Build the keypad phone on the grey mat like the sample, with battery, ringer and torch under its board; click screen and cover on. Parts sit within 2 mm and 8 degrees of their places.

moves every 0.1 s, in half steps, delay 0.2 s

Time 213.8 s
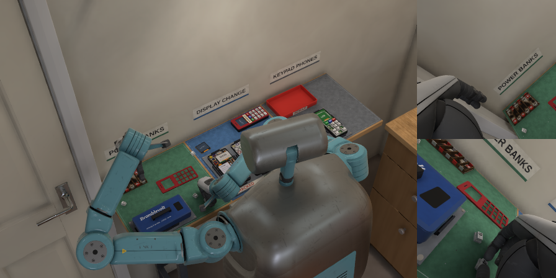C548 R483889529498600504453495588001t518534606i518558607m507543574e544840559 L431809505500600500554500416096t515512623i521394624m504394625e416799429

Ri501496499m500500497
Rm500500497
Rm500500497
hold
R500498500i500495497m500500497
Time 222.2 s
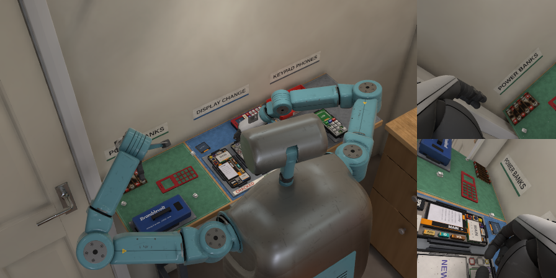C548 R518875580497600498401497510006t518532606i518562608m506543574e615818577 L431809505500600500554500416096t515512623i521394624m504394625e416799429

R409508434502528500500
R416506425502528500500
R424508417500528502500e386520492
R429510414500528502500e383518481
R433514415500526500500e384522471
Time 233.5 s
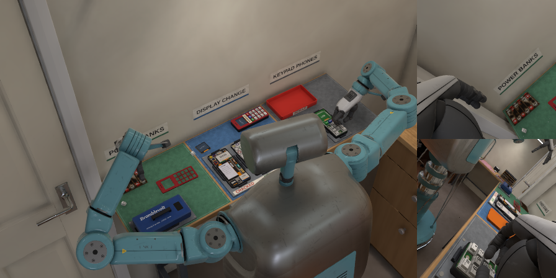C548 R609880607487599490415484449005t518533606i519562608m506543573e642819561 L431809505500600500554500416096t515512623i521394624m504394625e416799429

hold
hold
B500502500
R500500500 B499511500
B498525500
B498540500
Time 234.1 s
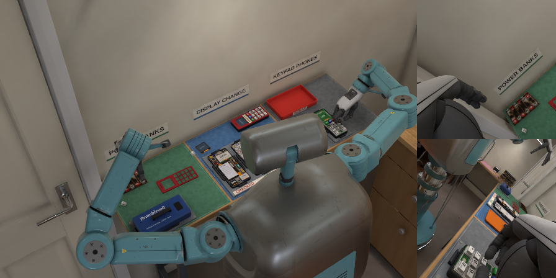C548 R609878607487599490415483449004t518533606i518561608m506543574e642818561 L431809505500600500554500416096t515512623i521394624m504394625e416799429

B497549500
B497551500
B497545500
B498532500
B499516500
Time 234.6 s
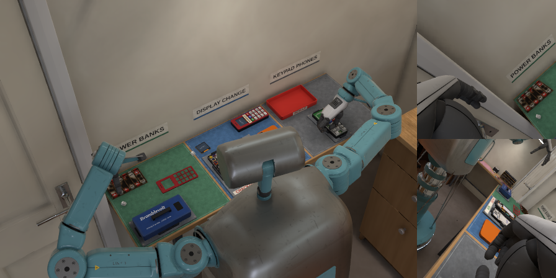C548 R592878595487599490415484449004t518533606i518561608m506543574e625818548 L414809492500600500554500416096t515512623i521394624m504394625e399799416

R505504503500500502500
hold
hold
hold
R498498500
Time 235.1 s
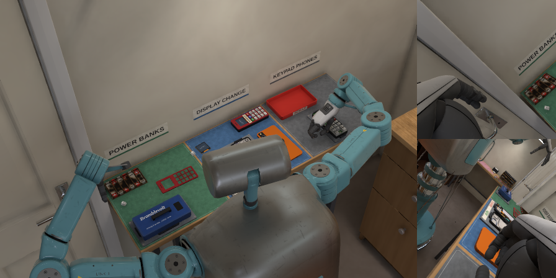C548 R585878590486599490415483449004t518533606i518561608m506543574e618818543 L407809487500600500554500416096t515512623i521394624m504394625e392800411

hold
hold
hold
R498496500
R496490499500502500500
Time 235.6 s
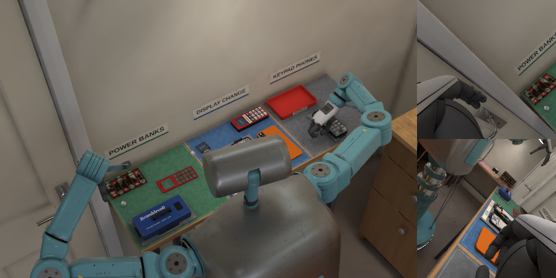C548 R585878590486599490416483449004t518533606i518561608m506543574e618818543 L407809487500600500554500416096t515512623i521394624m504394625e392799411

R485484500500506500500
R469482501500512498500t500499500i500501500
R445482499500520498500
R426484498500528498500
R410490498500532498500
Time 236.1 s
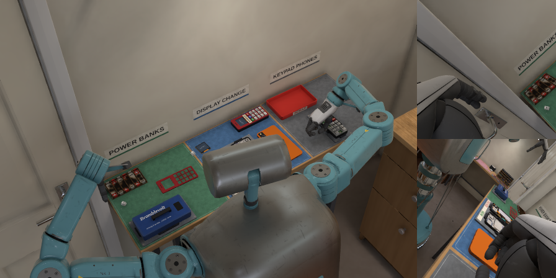C548 R582875590487599491413484453005t518533606i518561608m506543574e619818542 L407809487500600500554500416096t515512623i521394624m504394625e392799411

R400494498503536497500
R396498497503538497500
R396498497500540498500
R396500497500540498500
R394502496500540498500
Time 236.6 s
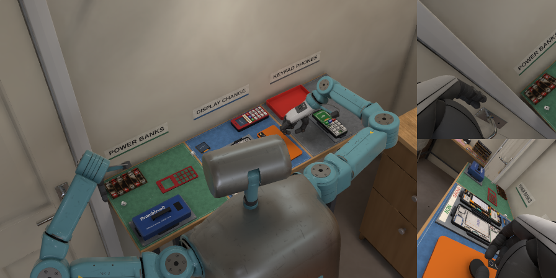C548 R558873589488599496403488480006t518532606i518562608m506543574e622817539 L407809487500600500554500416096t515512623i521394624m504394625e392799411

R393504498501540496500
R395506499501538496500e465498534
R395508499500538498500e455494540
R394508496500538498500e443494546
R394510496500540498500e432496549
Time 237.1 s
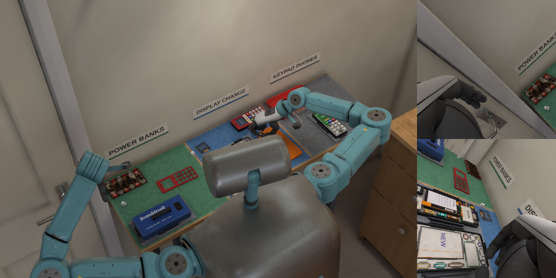C548 R531873588491600500402491516006t518532606i518562608m506543574e616817545 L407809487500600500554500416096t515512623i521394624m504394625e392799411

R393512498500540498500
R395514499499540498500
R395514499499540498500
R395516499500540498500
R397518499500540498500
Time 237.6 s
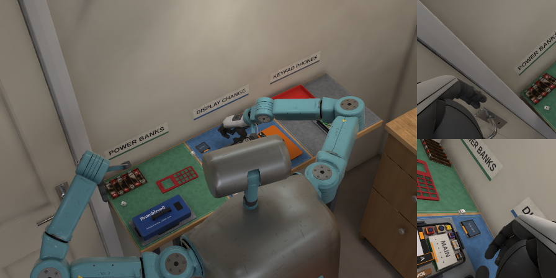C548 R503876586494600502413494548006t518532606i518562608m506543574e597816557 L407809487500600500554500416096t515512623i521394624m504394625e392800411

R402522498499538498500
R410524498499534498500e387514509
R429524497499528498500
R449522498500520498500
R473518500500512500500
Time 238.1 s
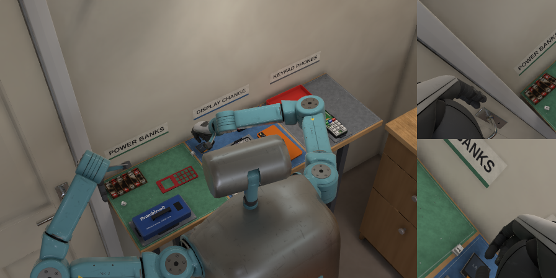C548 R477881585497600502434497575006t518532606i518562608m506543574e567821563 L407809487500600500554500416096t515512623i521394624m504394625e392799411

R489512501
R498508501
hold
hold
hold
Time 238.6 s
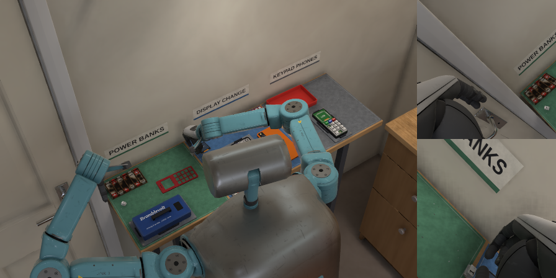C548 R469885585498600502442497581006t518532606i518562608m506543574e557823562 L407809487500600500554500416096t515512623i521394624m504394625e392799411

R501502496502500500500
R502506492502498500500
R500512490502498500500
R500516492503498503500
R500516494
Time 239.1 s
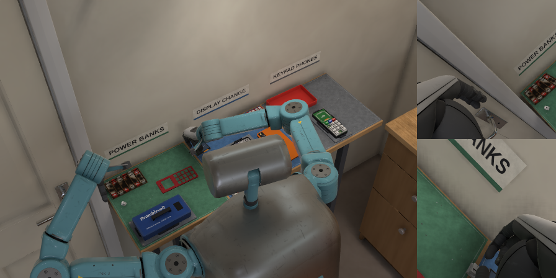C548 R470886584498600503441496581006t518532606i518562608m506543574e557824562 L407809487500600500554500416096t515512623i521394624m504394625e392799411

R500512498
R500506500
hold
hold
Rt500503500i500497500
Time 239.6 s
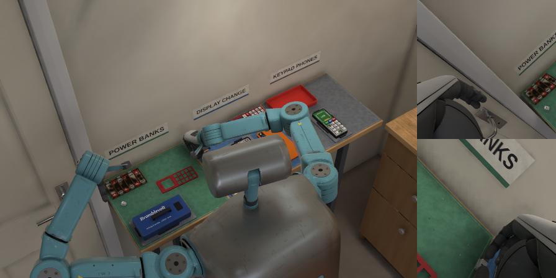C548 R470889583496600504441495580006t518532606i518562608m506543574e558826562 L407809487500600500554500416096t515512623i521394624m504394625e392799411

Rt500505500i501495500
hold
Ri501495500
Rt500498499i500499499
Rt500500498i500497498m500500499
Rt500503497i500496497m500500497
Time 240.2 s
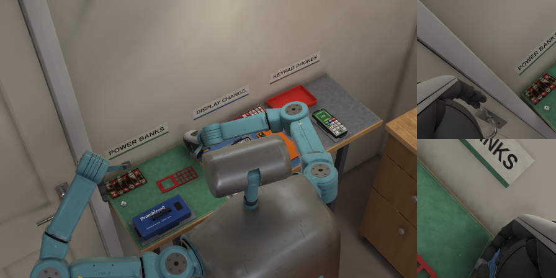C548 R470889583496600504441495580001t518535607i519559609m506543574e558826562 L407809487500600500554500416096t515512623i521394624m504394625e392799411

hold
Rt501505498i501496498m500500497
Ri501495498m500500497
Rm500500497
Rt500505498m500500497
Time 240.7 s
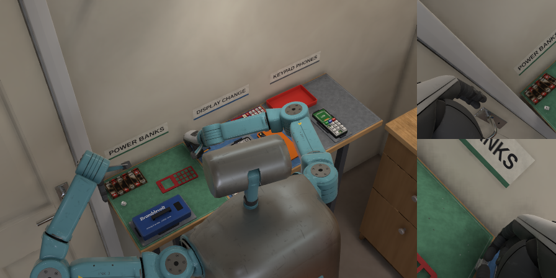C548 R470889583497600504441495580002t518534606i519558607m506543571e558826562 L407809487500600500554500416096t515512623i521394624m504394625e392799411

hold
Rm500500497
R500496500
R504490501m500500497
R516480504500506500500
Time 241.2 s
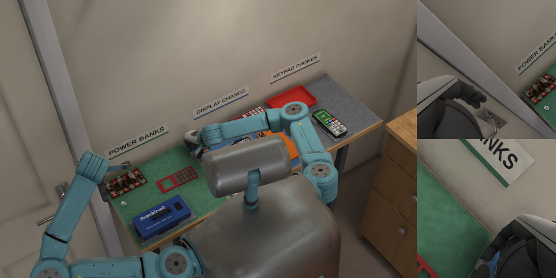C548 R470889583497600504441495580002t518534606i519558608m506544566e558826562 L407809487500600500554500416096t515512623i521394624m504394625e392799411

R533474508500512500500
R555470512500520498500m500501498
R575470514499528498500e550478504
R590474518498534500500e562478501
R600480521500538500500e567484496
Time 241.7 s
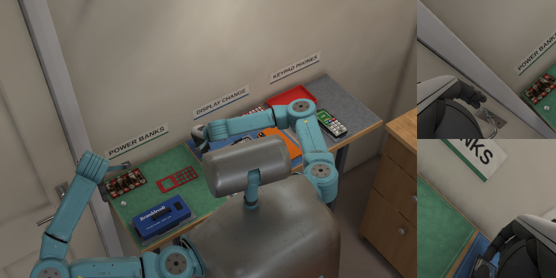C548 R478883585498600505450495586002t518534606i519558608m506544563e563824563 L407809487500600500554500416096t515512623i521394624m504394625e392799411

R604486520500540498500e568490492
R606488520499540498500e565492489
R604490522499540498500e563492487
R604490522499540498500e562490484
R604490522499538498500
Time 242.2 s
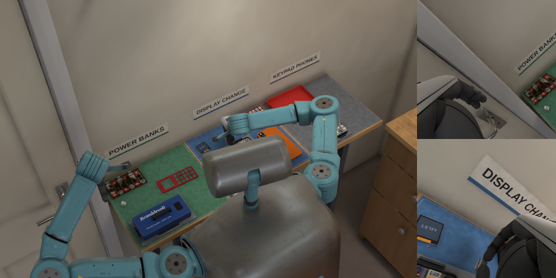C548 R505878591499600505483495598002t518534606i519558608m506544563e581820562 L407809487500600500554500416096t515512623i521394624m504394625e392799411

R606490522500538498500
R604492520500540498500
R604494520500540500500
R604494520500540500500
R607496518499540498500
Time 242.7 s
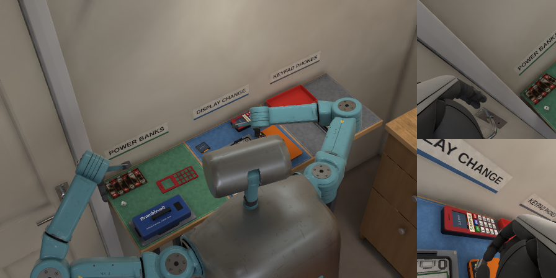C548 R533876597502600504519496598002t518534606i519558608m506544563e597818557 L407809487500600500554500416096t515512623i521394624m504394625e392800411

R607498518499540498500e544490472
R605498518500538498500
R605498516500538500500
R607502516500540500500
R607504518500540498500
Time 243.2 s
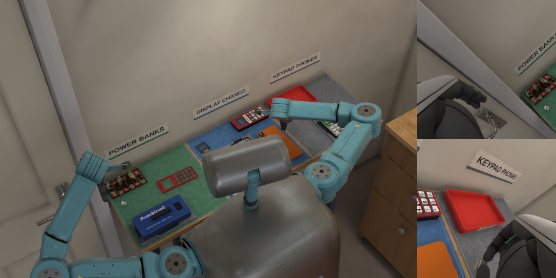C548 R561875603503600503552496585002t518534606i519558608m506544563e611817549 L407809487500600500554500416096t515512623i521394624m504394625e392800411

R605506518500540498500
R601508515500538500500
R594510513500534500500
R573514512500526498500
R551516509500518498500
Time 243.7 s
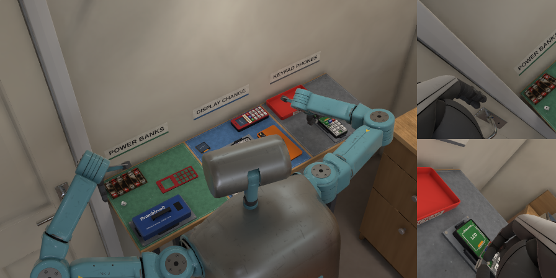C548 R588877607504600501579496562002t518534606i519558608m506544563e619817542 L407809487500600500554500416096t515512623i521394624m504394625e392800411

R530514505500512498500
R514510501
hold
hold
hold
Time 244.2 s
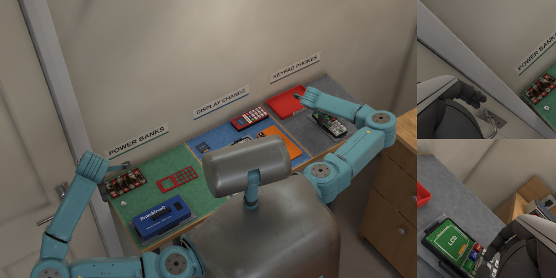C548 R599880609505600501586495551002t518534606i519558608m506544563e621817541 L407809487500600500554500416096t515512623i521394624m504394625e392800411

R500502500502500500500
R500506498
R503510497503500503500
R505512495503500503500
R505512495504500501500
R503512497504500501500
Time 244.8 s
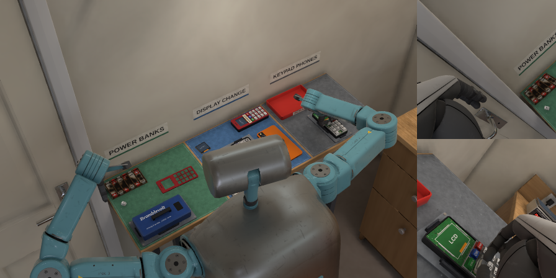C548 R599881609504600503586495551002t518534606i519558608m506544563e621818540 L407809487500600500554500416096t515512623i521394624m504394625e392800411

R500510498
R500508500
R500506500
R500504500
R500502500
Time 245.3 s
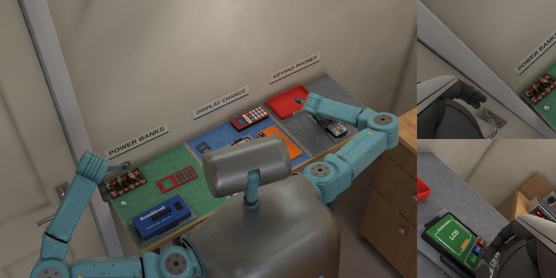C548 R599884608503600505586495551002t518534606i519558608m506544563e622818539 L407809487500600500554500416096t515512623i521394624m504394625e392800411

hold
hold
hold
hold
hold
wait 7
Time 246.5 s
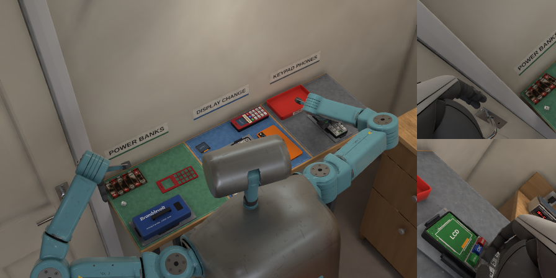C548 R599884608503600505586495551002t518534606i519558608m506545563e622818539 L407809487500600500554500416096t515512623i521394624m504394625e392800411

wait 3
Rt501505498i501496498
Rt500502499i500498499
Rt500499500i500501500
hold
Rt500498500i500502500
Rt500499500i500503500m500499503
Rm500499507
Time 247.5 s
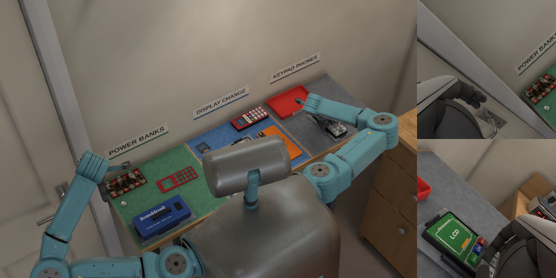C548 R599884608503600505586495551003t518534606i519558608m506544563e622818539 L407809487500600500554500416096t515512623i521394624m504394625e392800411

R500496500m500499509
R498492500m500500506
R488486499500496500500m500500505
R474482496500492500500i499501500
R451480492500484500500
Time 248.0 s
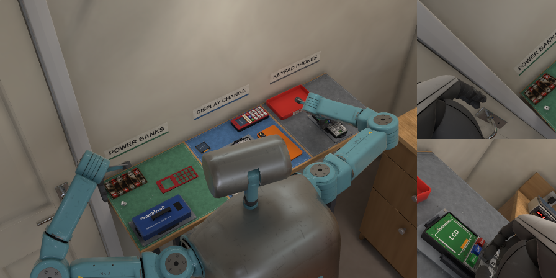C548 R599884608503600505586495551004t518533606i519561608m506543571e622818539 L407809487500600500554500416096t515512623i521394624m504394625e392800411

R426480490498478500500t500499500
R406482487498474500500
R395484484500470500500e472498528
R391488481500468502500e468494531
R391488483498466501500
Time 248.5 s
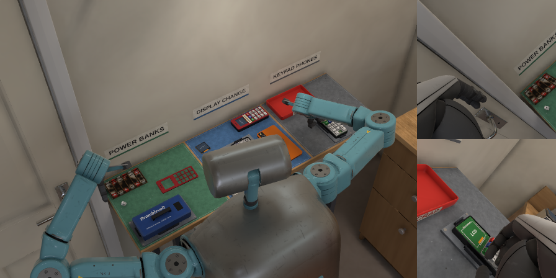C548 R584879606503600505577495564005t518532606i518562608m506543574e620818542 L407809487500600500554500416096t515512623i521394624m504394625e392800411

R391490483498466500500
R389492483498468500500
R389492481498468501500
R389492481500468502500
R390494479500466502500m500500501e438496534
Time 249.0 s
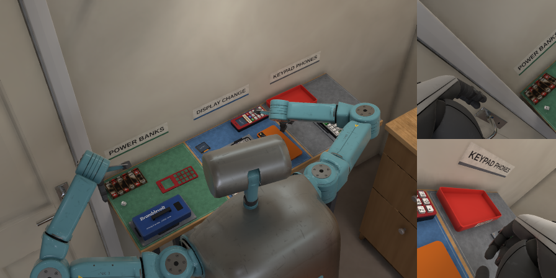C548 R555876600501600505554495584006t518532606i518562608m506543574e609818551 L407809487500600500554500416096t515512623i521394624m504394625e392799411

R391496475500466500500
R394494471500466500500
R395496466498466501500
R397496460498466501500e435498521
R398496456500464500500e434496518
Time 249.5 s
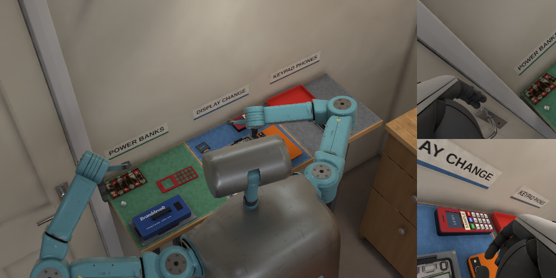C548 R526874593500600504527496596006t518532606i518562608m506543574e592818559 L407809487500600500554500416096t515512623i521394624m504394625e392800411

R399498452500464500500e435500515
R401500449500466502500e434502510
R402500447500466502500e430502507
R402502447500464500500e427502504
R402504447498464500500e426506500
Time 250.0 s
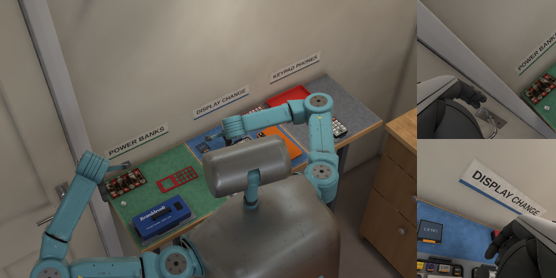C548 R499873581499600503495497600006t518532606i518562608m506543574e574818563 L407809487500600500554500416096t515512623i521394624m504394625e392799411

R401504449500464502500e427504496
R402504447500466502500e425502494
R402504447500466500500e424504489
R402506447500464500500e426506484
R402508447500464502500e429506480
